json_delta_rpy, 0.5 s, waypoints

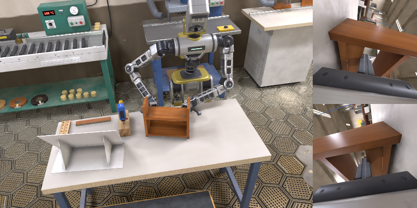R 379 -321 75, 100 8 5, 5 -1 -100, 0. L 419 -171 75, 83 -56 3, -3 1 100, 0. Base. Camera 1654 -399 1194, -79 5 -62, 12 99 -7

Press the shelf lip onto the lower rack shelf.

{"right": {"position": {"x": 0.2, "y": 0.7, "z": 14.8}, "rotation": {"roll": 0.5, "pitch": 2.5, "yaw": 0.3}}, "left": {"position": {"x": 0.4, "y": -0.4, "z": 14.0}, "rotation": {"roll": 0.8, "pitch": 1.8, "yaw": -0.3}}, "base": {"forward": -0.1, "left": -0.1, "turn_left": 0.0}}
